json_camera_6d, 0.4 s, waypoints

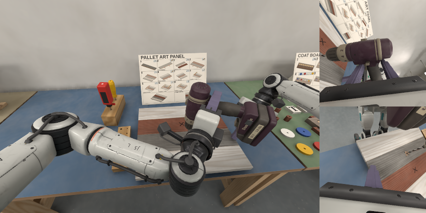R 333 132 567, -40 85 34, -85 -49 21, 0. L 177 -10 417, 50 -52 69, 4 -78 -62, 59. Base. Head 0 40. Camera 517, 0 -77 -64
{"right": {"position": [0.333, 0.132, 0.567], "rotation": [-0.344, 0.200, -0.918, -0.847, -0.487, 0.211], "gripper": 0.000}, "left": {"position": [0.177, -0.010, 0.417], "rotation": [-0.867, -0.335, 0.369, 0.039, -0.783, -0.621], "gripper": 0.059}, "base": [0.000, 0.000, 0.000], "head": [-0.001, 0.699]}

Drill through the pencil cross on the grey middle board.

{"right": {"position": [0.333, 0.135, 0.569], "rotation": [-0.345, 0.200, -0.917, -0.848, -0.485, 0.214], "gripper": 0.000}, "left": {"position": [0.175, -0.007, 0.423], "rotation": [-0.867, -0.331, 0.371, 0.043, -0.793, -0.608], "gripper": 0.049}, "base": [0.000, 0.000, 0.001], "head": [-0.002, 0.699]}
